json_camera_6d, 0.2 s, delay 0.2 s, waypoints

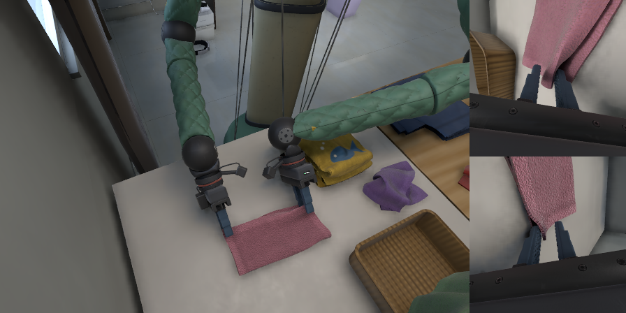R -21 187 696, 31 94 15, 28 6 -96, 22. L 194 137 735, 31 94 15, -29 -6 96, 22. Base. Camera 716, 2 -56 -83
{"right": {"position": [-0.021, 0.187, 0.696], "rotation": [0.908, -0.339, 0.247, 0.283, 0.061, -0.957], "gripper": 0.022}, "left": {"position": [0.194, 0.137, 0.735], "rotation": [-0.908, 0.335, -0.250, -0.286, -0.063, 0.956], "gripper": 0.022}, "base": [0.000, 0.000, 0.000]}

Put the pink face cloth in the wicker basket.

{"right": {"position": [-0.023, 0.181, 0.696], "rotation": [0.908, -0.339, 0.246, 0.283, 0.064, -0.957], "gripper": 0.022}, "left": {"position": [0.193, 0.131, 0.735], "rotation": [-0.908, 0.337, -0.248, -0.286, -0.066, 0.956], "gripper": 0.022}, "base": [0.000, 0.000, 0.000]}
